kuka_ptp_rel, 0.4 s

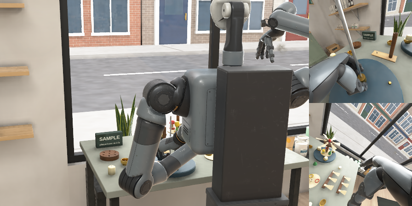R joints 33 113 0 122 104 -76 41, 492 -323 454, 0 0 -100, 100 0 0, 96, tips 17 -13 122, 29 106 123, 6 107 125, -18 107 121. L joints -3 20 -52 122 -34 -102 120, 430 112 46, 39 -18 -90, -40 -92 1, 34, tips 17 -21 123, 26 -71 125, 6 -72 124, -13 -40 67. Torso joints 675. Base. Camera -1096 447 670, 96 -17 -24, -17 -98 1

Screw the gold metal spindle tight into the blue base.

R: PTP_REL {A1 -0.13, A2 0.56, A3 -0.08, A4 0.04, A5 0.36, A6 0.48, A7 -0.05}
L: PTP_REL {A1 0.13, A2 -8.25, A3 1.82, A4 -5.84, A5 -5.35, A6 -5.80, A7 3.96}
L: GRIP(33.3)
